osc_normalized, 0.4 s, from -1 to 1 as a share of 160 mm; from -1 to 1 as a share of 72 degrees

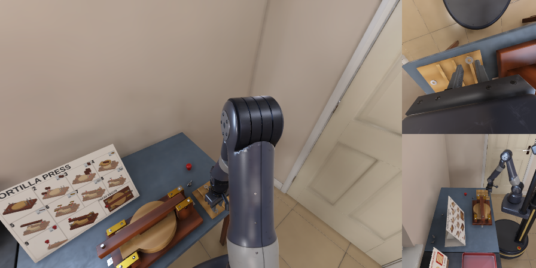R 367 -30 860, 0 1 -100, -39 92 1, 30. Base. Camera 25 132 1566, 76 -20 -61, -25 -97 0

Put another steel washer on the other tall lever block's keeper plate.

[-0.004, -0.001, -0.031, 0.000, 0.000, 0.000, 0.46, 0.000, 0.000, 0.000]
